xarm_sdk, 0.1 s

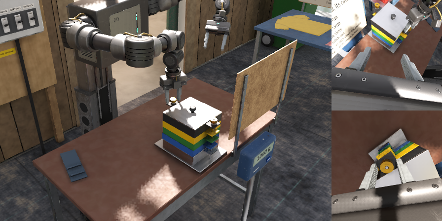R 436 -54 225, 0 3 -100, 53 85 2, 45. L 488 210 399, 20 -67 -71, -96 -28 0, 71. Base. Camera 1167 -1180 1049, -47 69 -55, 82 57 1
right.set_servo_cartesian([436.1, -53.7, 225.2, 178.7, -1.1, 148.2])
right.set_gripper_position(345)
left.set_servo_cartesian([487.6, 209.8, 399.3, -180.0, -44.6, -73.7])
left.set_gripper_position(549)
base.move(0.0, 0.0, 0.0)

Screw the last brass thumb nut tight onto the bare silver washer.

right.set_servo_cartesian([436.3, -53.6, 226.0, 178.1, -0.8, 181.2])
left.set_servo_cartesian([487.5, 209.8, 399.4, -179.8, -44.7, -73.8])
base.move(-0.1, 0.0, 0.0)
